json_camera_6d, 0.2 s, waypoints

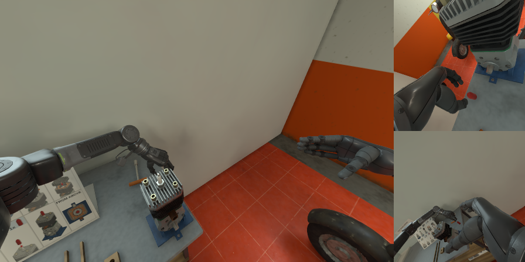R 303 60 363, -97 23 -1, -14 -55 82, 96, tips 15 -12 123, 21 106 124, 4 106 125, -13 107 122, -28 104 102. L -157 187 654, 0 79 61, -100 -5 6, 38, tips 15 -21 124, 24 -73 125, 6 -74 125, -10 -40 66, -21 -39 59. Base. Camera 639, 0 -79 -61
{"right": {"position": [0.303, 0.060, 0.363], "rotation": [-0.182, -0.804, -0.566, -0.136, -0.550, 0.824], "gripper": 0.096, "thumb": [0.015, -0.012, 0.123], "index": [0.021, 0.106, 0.124], "middle": [0.004, 0.106, 0.125], "ring": [-0.013, 0.107, 0.122], "little": [-0.028, 0.104, 0.102]}, "left": {"position": [-0.157, 0.187, 0.654], "rotation": [-0.073, 0.607, -0.791, -0.997, -0.047, 0.056], "gripper": 0.038, "thumb": [0.015, -0.021, 0.124], "index": [0.024, -0.073, 0.125], "middle": [0.006, -0.074, 0.125], "ring": [-0.010, -0.040, 0.066], "little": [-0.021, -0.039, 0.059]}, "base": [0.000, 0.000, 0.000]}

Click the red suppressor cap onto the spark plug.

{"right": {"position": [0.303, 0.060, 0.363], "rotation": [-0.182, -0.803, -0.567, -0.136, -0.551, 0.824], "gripper": 0.096, "thumb": [0.015, -0.012, 0.123], "index": [0.021, 0.106, 0.124], "middle": [0.004, 0.106, 0.125], "ring": [-0.013, 0.107, 0.122], "little": [-0.028, 0.104, 0.102]}, "left": {"position": [-0.158, 0.191, 0.657], "rotation": [-0.073, 0.607, -0.791, -0.997, -0.047, 0.056], "gripper": 0.038, "thumb": [0.015, -0.020, 0.124], "index": [0.024, -0.073, 0.125], "middle": [0.006, -0.073, 0.125], "ring": [-0.010, -0.040, 0.066], "little": [-0.021, -0.039, 0.059]}, "base": [0.000, 0.000, 0.000]}
